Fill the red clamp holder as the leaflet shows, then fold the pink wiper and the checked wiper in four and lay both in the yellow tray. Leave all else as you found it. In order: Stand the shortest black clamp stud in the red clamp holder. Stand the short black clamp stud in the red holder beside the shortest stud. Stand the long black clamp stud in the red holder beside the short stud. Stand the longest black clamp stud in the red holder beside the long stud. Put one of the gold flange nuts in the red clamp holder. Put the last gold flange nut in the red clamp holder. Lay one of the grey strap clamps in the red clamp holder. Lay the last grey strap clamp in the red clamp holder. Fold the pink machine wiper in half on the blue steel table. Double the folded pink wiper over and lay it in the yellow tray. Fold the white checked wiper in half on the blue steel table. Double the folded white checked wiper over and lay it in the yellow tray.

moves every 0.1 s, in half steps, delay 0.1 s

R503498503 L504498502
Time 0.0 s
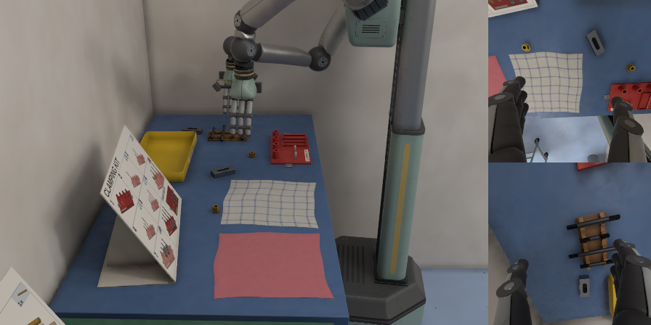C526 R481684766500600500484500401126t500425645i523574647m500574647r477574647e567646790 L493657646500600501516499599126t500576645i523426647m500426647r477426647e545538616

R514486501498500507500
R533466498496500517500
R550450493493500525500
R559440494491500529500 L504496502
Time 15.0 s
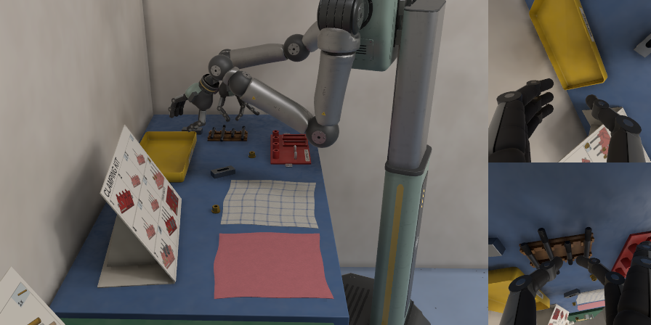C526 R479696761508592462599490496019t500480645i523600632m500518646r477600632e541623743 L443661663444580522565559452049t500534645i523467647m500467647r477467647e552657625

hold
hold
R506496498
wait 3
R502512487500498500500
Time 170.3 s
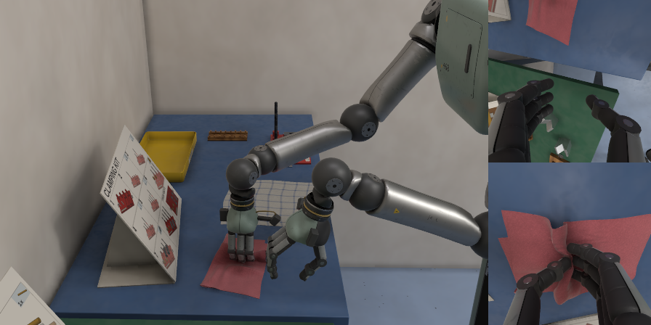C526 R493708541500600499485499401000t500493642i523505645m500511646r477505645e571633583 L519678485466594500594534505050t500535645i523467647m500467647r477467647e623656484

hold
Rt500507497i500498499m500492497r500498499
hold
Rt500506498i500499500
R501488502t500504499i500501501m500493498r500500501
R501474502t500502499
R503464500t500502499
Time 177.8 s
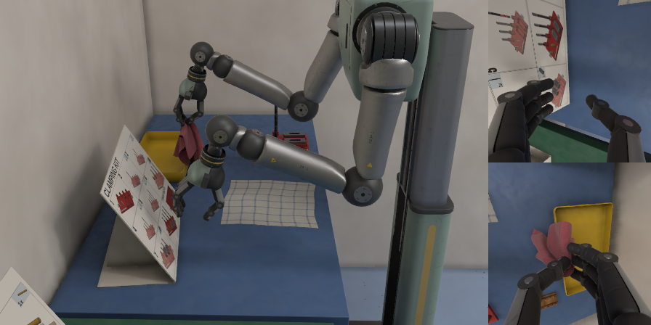C526 R442666676471596501404471504000t500492644i523505646m500510648r477505646e540648659 L461678548466594502594534498050t500535645i523467647m500467647r477467647e565656539

hold
hold
hold
hold
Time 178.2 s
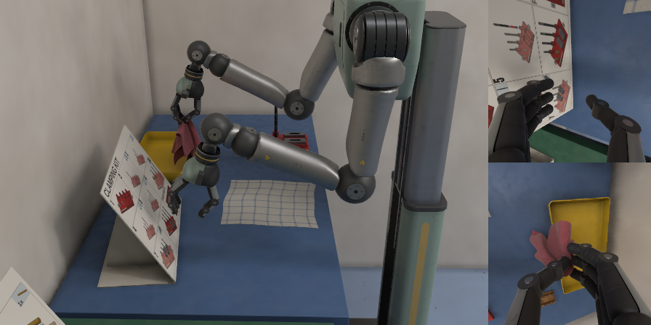C526 R441665678471596501404471505000t500492644i523505646m500510648r477505646e538648661 L459678550466594502594534498050t500535645i523467647m500467647r477467647e563656541

hold
hold
hold
hold
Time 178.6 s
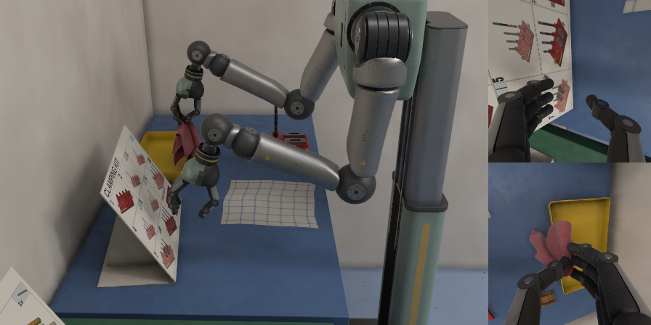C526 R440666679471596501404471505000t500492644i523505646m500510648r477505646e538648661 L459678550467594502594534497050t500535645i523467647m500467647r477467647e563656541

hold
hold
hold
hold
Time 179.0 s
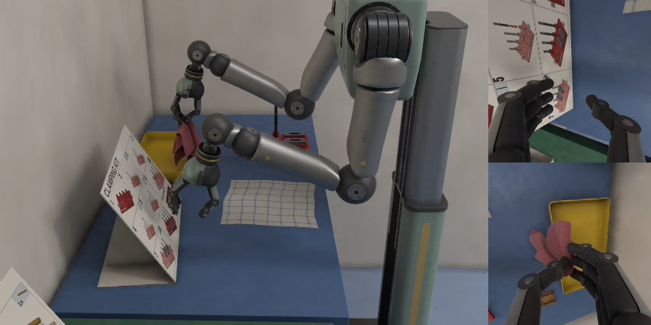C526 R441665678471596501404471505000t500492644i523505646m500510648r477505646e538648661 L459678550466594502594534498050t500535645i523467647m500467647r477467647e563656541

hold
hold
R502502499
R495522497
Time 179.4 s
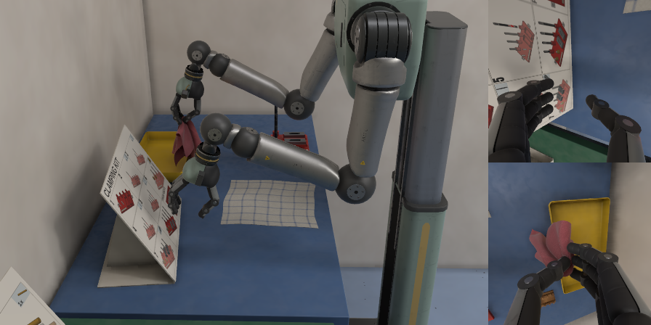C526 R440666679471596501404471505000t500492644i523505646m500510648r477505646e538648661 L459678550466594502594534498050t500535645i523467647m500467647r477467647e563656541

R488546495
R483558493
R478560493
R466558495502498499500
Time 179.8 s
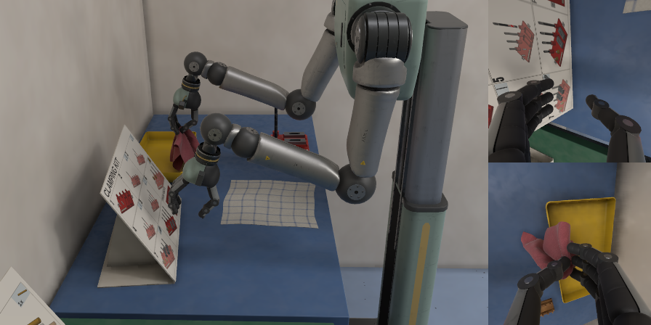C526 R437676677471596501404471505000t500492644i523505646m500510648r477505646e539649662 L459678550466594502594534498050t500535645i523467647m500467647r477467647e563656541

R456556498500498497500
R448552501499500496500
R442550503499500496500
R438548501499500496500
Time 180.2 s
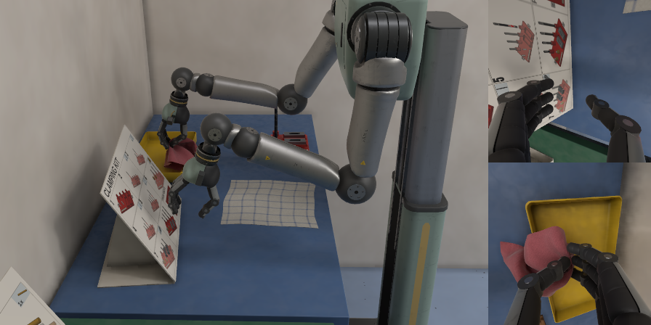C526 R426689677475597501403475504000t500492644i523505646m500510648r477505646e532645665 L459678550466594502594534498050t500535645i523467647m500467647r477467647e563656541

R439544500500500494500
R443540502
R449536502500500497500
R455530500
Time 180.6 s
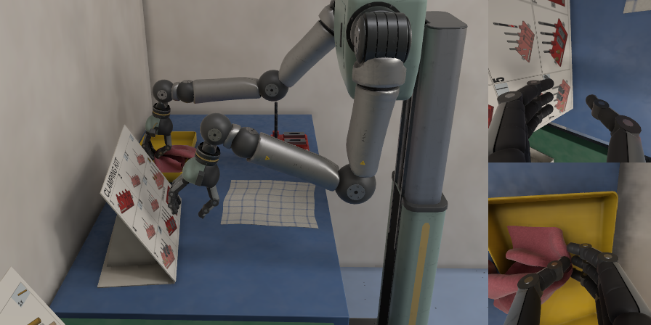C526 R413699678479598501402479504000t500492644i523505646m500510648r477505646e517634668 L459678550466594502594534497050t500535645i523467647m500467647r477467647e563656541

R463520500
R480510502t500499500i500503500m500498498r500503500
R493500501t500493501i500508501m500504499r500509501
R500496500t500489501i500512501m500508499r500513501
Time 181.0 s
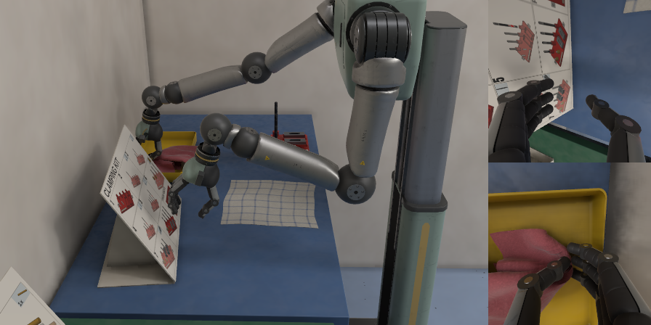C526 R405703678479598501402479504001t500492644i523507646m500510647r477506646e505620669 L459678550466594502594534497050t500535645i523467647m500467647r477467647e563656541

R502492499t500489501
R502492499
R502490499
R502478499
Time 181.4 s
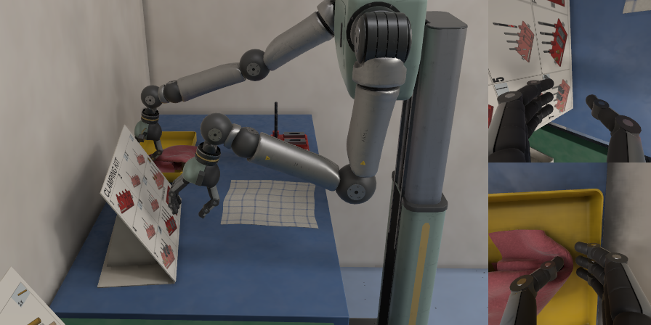C526 R405703678479598501402479504018t500481645i523517647m500517646r477517647e503618669 L459678550466594502594534498050t500535645i523467647m500467647r477467647e563656541

R504466499
R509452498
R512444492t500499500i500502500m500502500r500502500
R527450482500500503500t500495500i500506500m500505500r500505500
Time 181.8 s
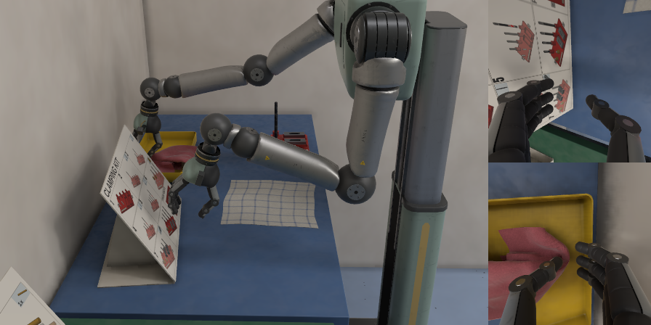C526 R405694678479598501402479504020t500480645i523518647m500518647r477518647e506622669 L459678550466594502594534498050t500535645i523467647m500467647r477467647e563656541

R544464472500500506500t500492500i500509500m500509500r500508500
R567470458500500506500t500489500i500511500m500511500r500511500
R583470449501500507500t500489500i500511500m500511500r500511500
R592472444499498508500
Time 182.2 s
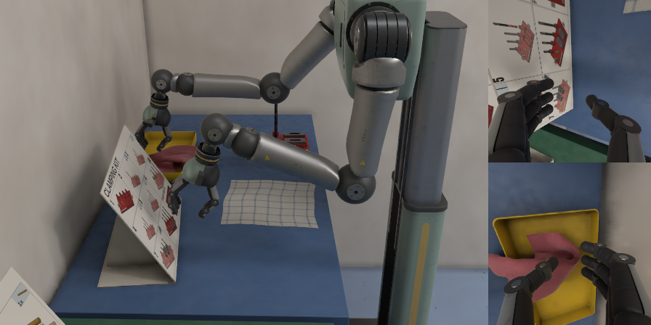C526 R416686671475597501403475504037t500472645i523527647m500527647r477527647e518636665 L459678550466594502594534498050t500535645i523467647m500467647r477467647e563656541

R592474441497498508500t500495500
R590474442497500508500
R590474442497500508500
R586474446498498507500
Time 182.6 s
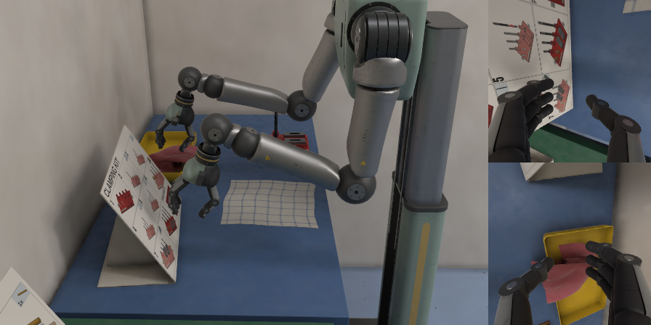C526 R435680658468595499405468504049t500466645i523533647m500533647r477533647e539649660 L459678550466594502594534498050t500535645i523467647m500467647r477467647e563656541

R577476451497498505500
R558482463495498504500
R540488473497500503500
R521494487
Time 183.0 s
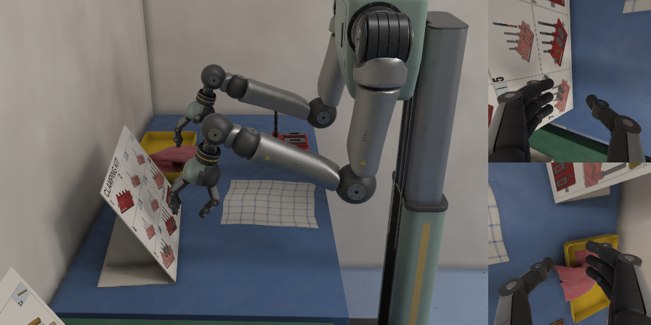C526 R450676649464593497407464504049t500466645i523533647m500533647r477533647e555654658 L459678550466594502594534498050t500535645i523467647m500467647r477467647e563656541

hold
hold
hold
R486500520502500499500
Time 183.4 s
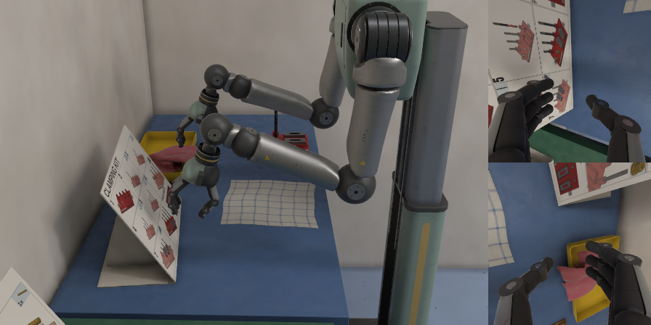C526 R451676648463593497407464504049t500466645i523533647m500533647r477533647e557655658 L459678550466594502594534498050t500535645i523467647m500467647r477467647e563656541

R467502542503500497500
R452504561505500496500
R441506573506502495500
R438506578506502495500
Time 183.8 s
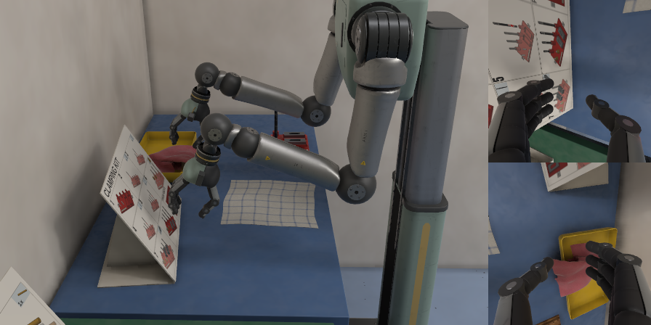C526 R443677658466594499406466503049t500466645i523533647m500533647r477533647e550653659 L459678550466594502594534498050t500535645i523467647m500467647r477467647e563656541

R439504580506500495500
R441502578505500493500
R441502578503502495500
R444504573502502496500
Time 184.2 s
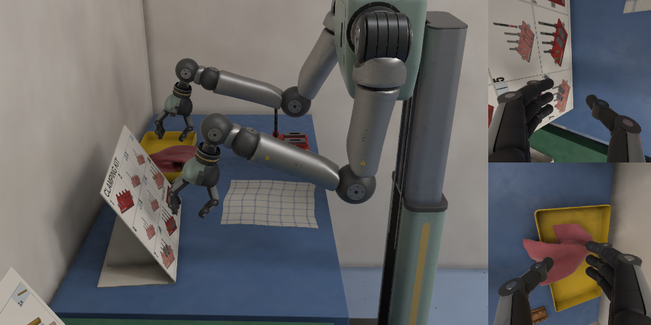C526 R429678676471596503404471503049t500466645i523533647m500533647r477533647e535647664 L459678550466594502594534498050t500535645i523467647m500467647r477467647e563656541

R452504563502502496500
R463500549503500497500
R475500532
R489498515
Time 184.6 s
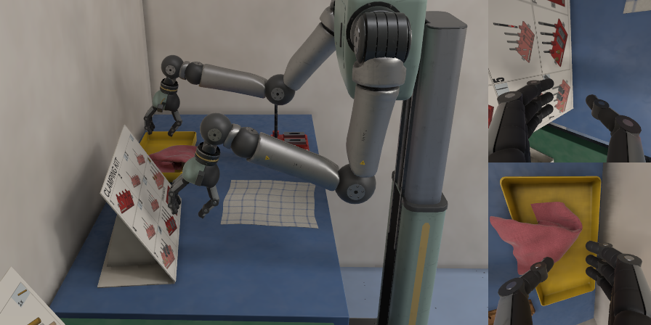C526 R419679688474597504403474503049t500466645i523533647m500533647r477533647e523639670 L459678550466594502594534497050t500535645i523467647m500467647r477467647e563656541

R500498503500500500500
hold
hold
R506512479500500494500t500502500i500498500m500498500r500498500
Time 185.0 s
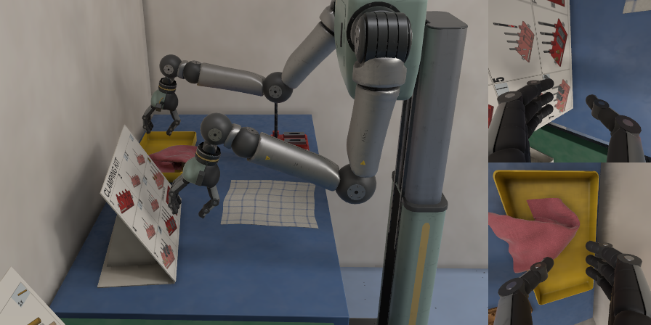C526 R418679690474597504403474503049t500466645i523533647m500533647r477533647e521637671 L459678550466594502594534498050t500535645i523467647m500467647r477467647e563656541

R511526458498500489500t500505500i500494500m500495500r500495500
R514534443495500486500
R514538437497500484500t500505500i500495500m500495500r500495500
R515538439497500484500i500498499m500498499r500498499
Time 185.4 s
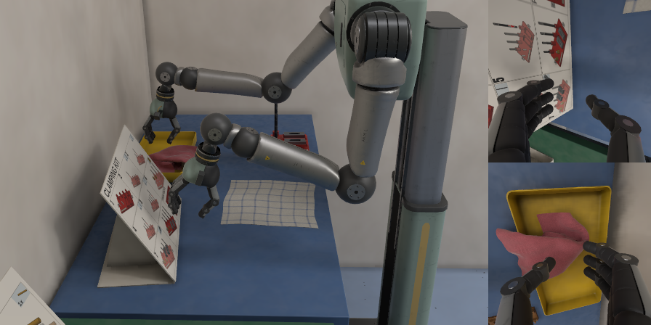C526 R420686680483599502402483503042t500469645i523528647m500529647r477529647e520636669 L459678550466594502594534498050t500535645i523467647m500467647r477467647e563656541

R515536441497500484500t500505499i500497499m500497499r500497499
R513528454499500487500t500501500i500499500m500499500r500499500
R509520468501500492500t500503499i500498500m500499500r500498500
R507510483499500496500t500499500i500500501r500500501
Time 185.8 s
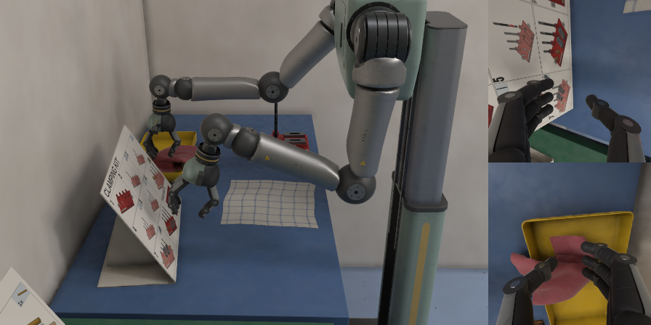C526 R422693669494600501400494504036t500473645i523526647m500526646r477526646e517635665 L459678550466594502594534498050t500535645i523467647m500467647r477467647e563656541

Ri500501500
Ri500501500
R503498500m500500501
R503500500t500501501i500499500r500499500
R503516503499500498500t500502500i500498500r500498499
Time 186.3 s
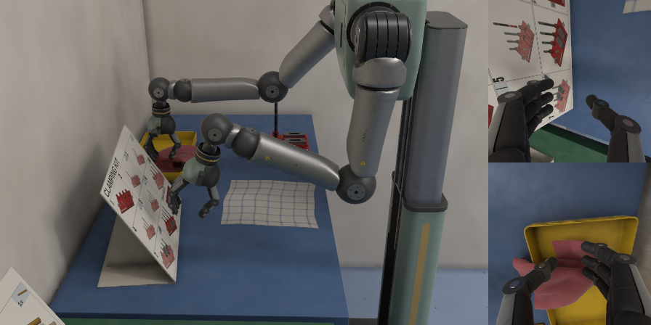C526 R423694668495600501400495504036t500472645i523526647m500526646r477526647e517634664 L459678550466594502594534498050t500535645i523467647m500467647r477467647e563656541

R502534509499500496500t500505499i500497499m500498499r500496499
R499538508499498496500t500501500i500499500m500499500r500499500
R501534504m500499500
R503530503500500500500
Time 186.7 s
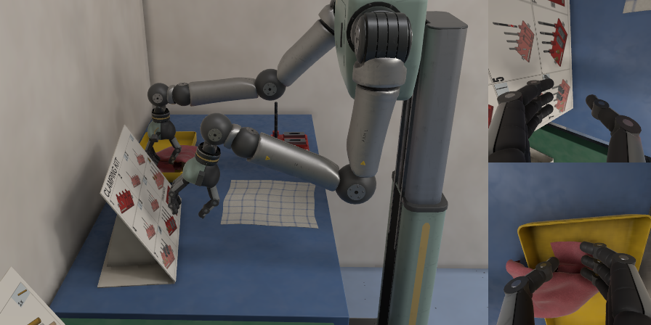C526 R423701669498600500400498503033t500475644i523524646m500525646r477524646e514632664 L459678550466594502594534498050t500535645i523467647m500467647r477467647e563656541

R504526502t500499500
R503514500t500499500
hold
R502498499
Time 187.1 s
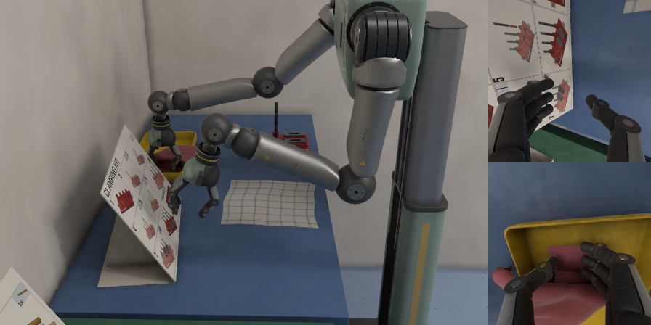C526 R423706669498600500400498503034t500474645i523525647m500525647r477525647e513631665 L459678550466594502594534498050t500535645i523467647m500467647r477467647e563656541

hold
hold
R503502500
R504508499
R503508500
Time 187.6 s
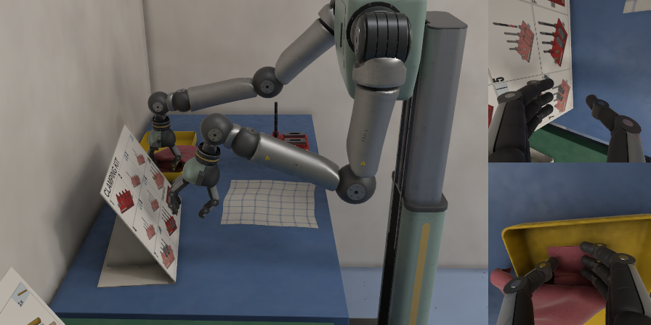C526 R423707669498600500400498503034t500473645i523525647m500525647r477525647e513631665 L459678550466594502594534498050t500535645i523467647m500467647r477467647e563656541

R503508500
R503508500
R503510500
R504512499r500502500
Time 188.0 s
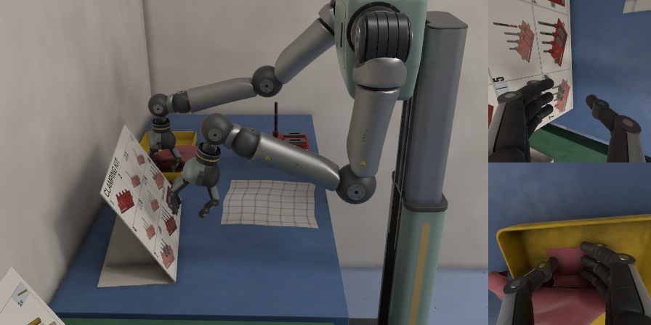C526 R422709669497600500400497503034t500473645i523525647m500525647r477523646e513630665 L459678550466594502594534498050t500535645i523467647m500467647r477467647e563656541

hold
R506510500r500503501
hold
Rr500503501
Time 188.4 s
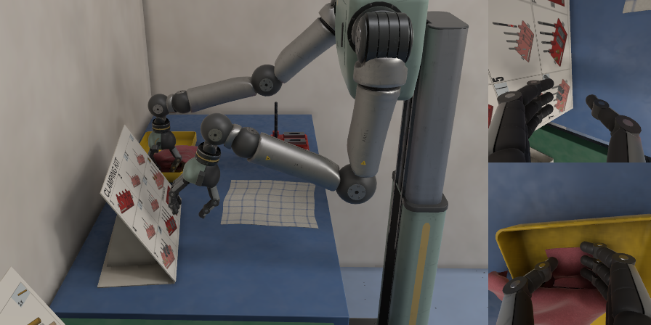C526 R422709669498600500400498503034t500473645i523525647m500525647r477523646e512629665 L459678550466594502594534498050t500535645i523467647m500467647r477467647e563656541

R506510500r500504501
Rt500501501m500501500
Ri500498500m500499500r500501501
Rt500505500i500495500m500495500r500497501
Ri500495500
R506512500i500495500m500495500r500496501
Rt500506500i500495500m500495500r500495500
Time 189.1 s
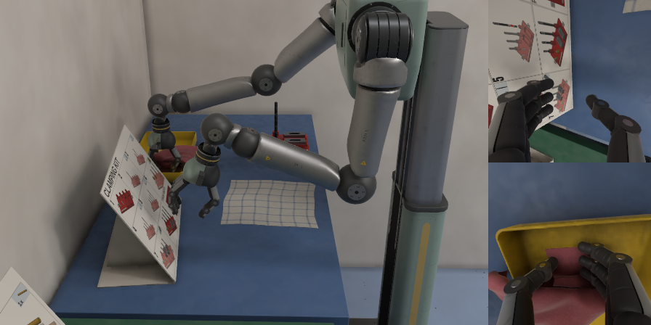C526 R422709669498600500400498503030t500473645i523521647m500521647r477523646e512629665 L459678550466594502594534498050t500535645i523467647m500467647r477467647e563656541

R506512500
Rr500499500
R506510500t500507499
Rr500501500
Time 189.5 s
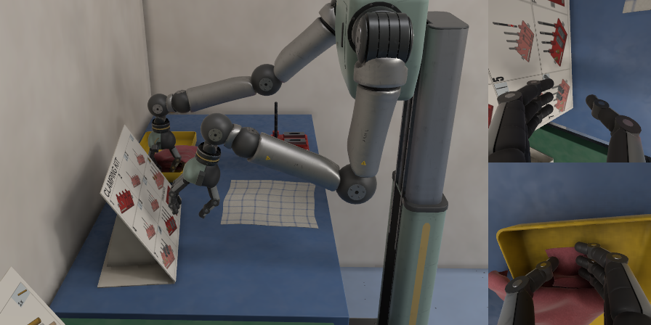C526 R422709669498600500400498503025t500474646i523516647m500517647r477521647e511629665 L459678550466594502594534498050t500535645i523467647m500467647r477467647e563656541

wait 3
Rt500506499
hold
hold
Rt500504499i500499500m500499500r500499500
Rt500509497i500496499m500496499r500497499
Rt500514495i500494498m500494498r500494498
Rt500515495i500494498m500494498
R506510500i500495498r500495499
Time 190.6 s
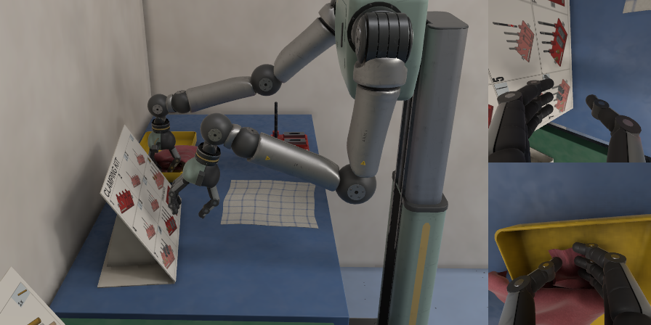C526 R422709669498600500400498503014t500482643i523512645m500514645r477519645e511629665 L459678550466594502594534498050t500535645i523467647m500467647r477467647e563656541

Rm500496499r500496500
Rt500504499i500497499m500496499r500496500
R513510499m500496500
R510512499i500498500r500497500
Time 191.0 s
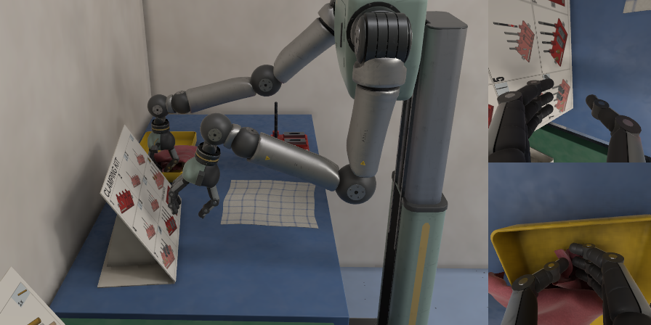C526 R422709669497600500400497503004t500490640i523508644m500511645r477515644e512629665 L459678550466594502594534498050t500535645i523467647m500467647r477467647e563656541

Rt500502500i500498500m500495500r500497500
Ri500498500
R513512499t500502500i500498500
R513514499i500498500m500495500r500498500
Rt500503500r500498500
Rr500497500
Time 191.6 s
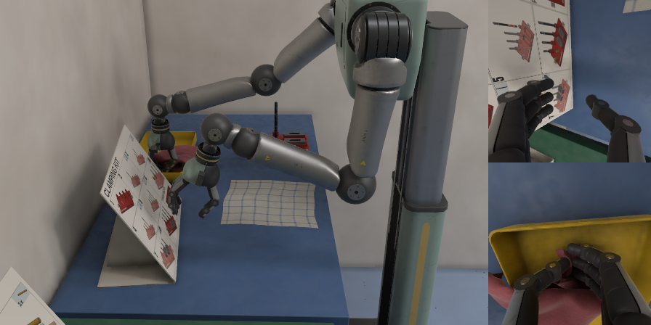C526 R421709669496600500400496503001t500491641i523505644m500510645r477512645e512629665 L459678550466594502594534498050t500535645i523467647m500467647r477467647e563656541

Ri500498500m500495499
R503500500500500500500t500504499m500494499r500497500
R507502499499500498500i500498500
R513506499499500496500m500493499
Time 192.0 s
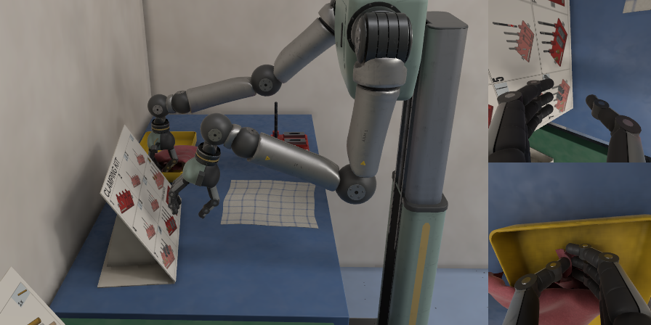C526 R421709669496600500400496503000t500492642i523504644m500509645r477509645e512629665 L459678550466594502594534498050t500535645i523467647m500467647r477467647e563656541

R514502501t500505498i500498500r500498500
R513498499m500492498
R510492499i500498500
R506486500t500505499m500491498r500499500
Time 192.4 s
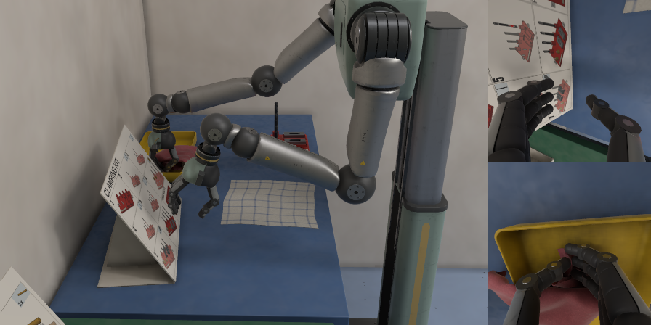C526 R422709669498600500400498503000t500493642i523502644m500510646r477507645e512630665 L459678550466594502594534498050t500535645i523467647m500467647r477467647e563656541

R503486500t500505498
Rt500506498i500499500m500491497r500498500
Ri500498500
Rt500507497
Rm500490497
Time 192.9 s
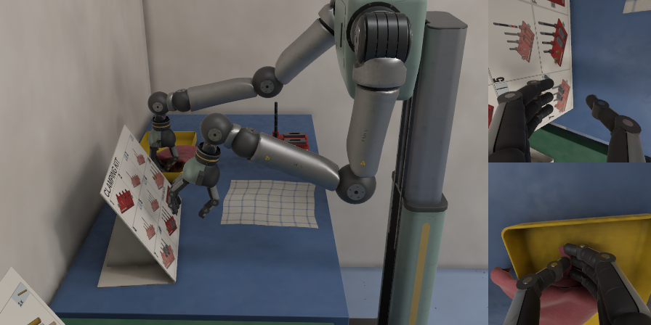C526 R423707669498600500400498503000t500492642i523500644m500509647r477505645e513630665 L459678550466594502594534498050t500535645i523467647m500467647r477467647e563656541

R503494500r500499500 L503496503501498502500t500501500i500498500m500499500r500499500
R503476500t500507497 L506484519505488506500t500505500i500495500m500495500r500495500
R503456500t500508497i500499500m500490496r500499499 L510474536511476512500i500495500
R504444499r500499499 L515474548517474517500
R503438497 L518480551520474520500
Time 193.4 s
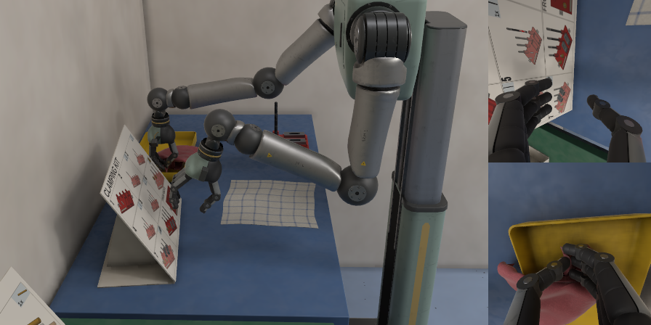C526 R422702669498600500400498503000t500492643i523499644m500509648r477505645e514631665 L460675554462592503592538508056t500537645i523464647m500464647r477464647e564656539

R502436496501500504500r500499500 L515490551521478521500
R502434493502500509500t500508496m500489496 L508502546521484524500
R502428485502500514500i500499500 L506508543521488527500
R500418479501500523500 L506510537519488528500
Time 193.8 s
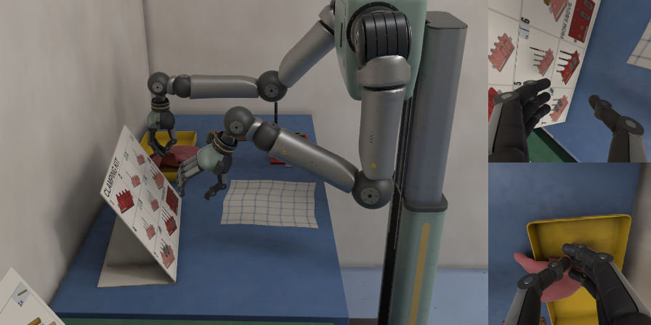C526 R423689668494600501400494503000t500493643i523498644m500509648r477504644e517634664 L462673565446584509582549529059t500539645i523463647m500462647r477462646e574656536

R500412476501500528500 L509510532519488531500
R502412475502500530500 L511506528518488532500
R500414473502500530500 L514500525519488531500
R499414472502500530500 L515496524522488528500
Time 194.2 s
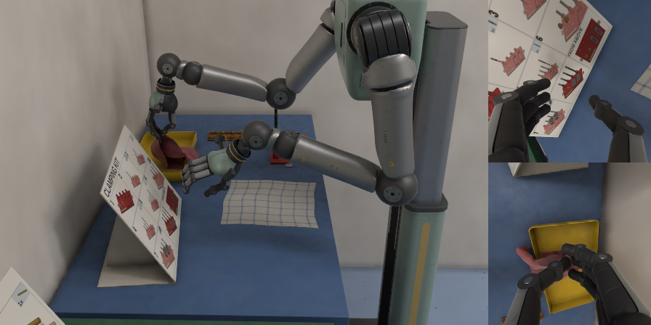C526 R422670663475597502403475503000t500493643i523498644m500509648r477503644e524640662 L463675572428568514566561544059t500539645i523462647m500462647r477462646e588655537

R503414473501500528500 L516490521525490523500
R506414473499500530500 L515484524530492519500
R512416474499500530500 L515478527533494514500
R516420473501500528500 L517476528535498509500
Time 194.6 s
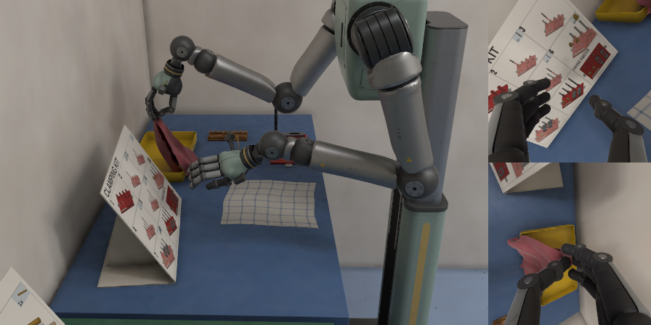C526 R422651657453588502412453503000t500493643i523498644m500509648r477503644e528643662 L465672578416551519551561560059t500539645i523462647m500462647r477462646e600652539

R520422474502500527500 L515476527536500505500
R523422475501500526500 L516474521537500502500
R526426475501500526500 L517472517537500502500
R529426475501500526500t500508496 L519468515536500505500
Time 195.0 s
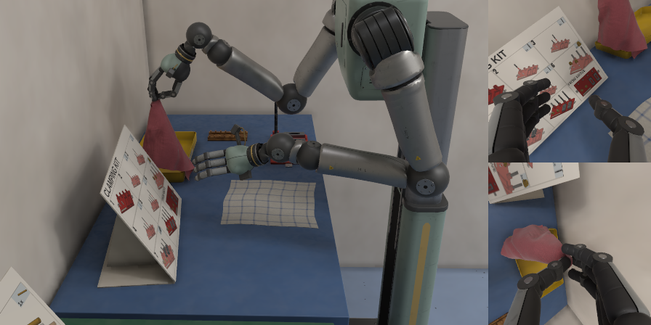C526 R425633652436577503423436502000t500493643i523498644m500509648r477503644e532645666 L468667583414540531548545575059t500539645i523462647m500462647r477462646e604650537

R530426476501500523500 L521466511536502505500
R530426476500498524500 L524466509535504504500
R528432478498498523500 L524462506537504502500
R525440480499500520500 L527464506537506502500
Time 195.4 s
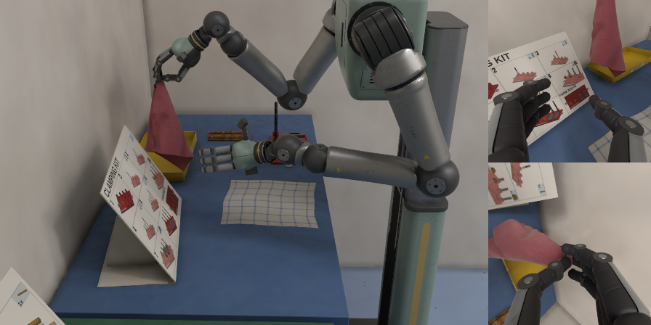C526 R431617646423563504437423501000t500493643i523498644m500509648r477503644e532644674 L473660586413528541548524584059t500539645i523462647m500462647r477462646e609648533

R518452484500500516500 L528466508535506501500
R514466488499498511500 L526468509530506501500
R509482495 L517480507518506500500
hold
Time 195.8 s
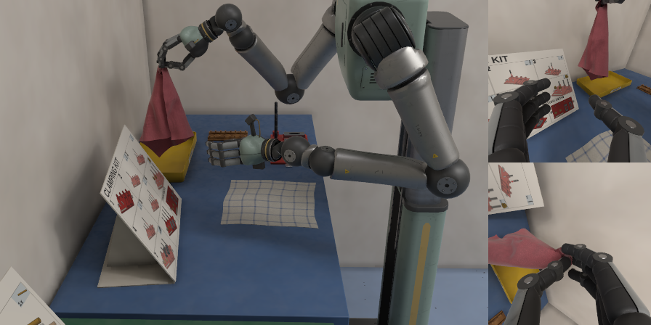C526 R435606643416554503446416501000t500493643i523498644m500509648r477503644e531642681 L478652588415515551552502586059t500539645i523462647m500462647r477462646e612646528

hold
hold
hold
hold
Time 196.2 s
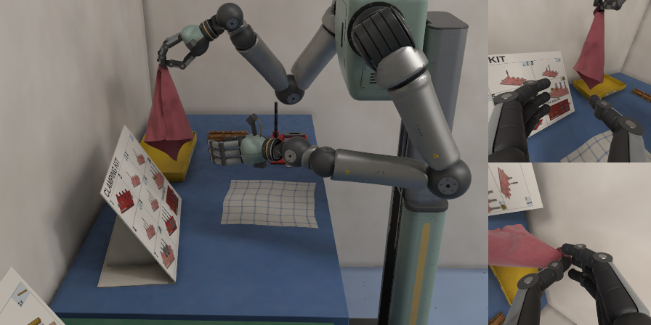C526 R435606643415553502447415502000t500493643i523498644m500509648r477503644e531642680 L479651589416514552553500585059t500539645i523462647m500462647r477462646e612645527

hold
L503498497
hold
hold
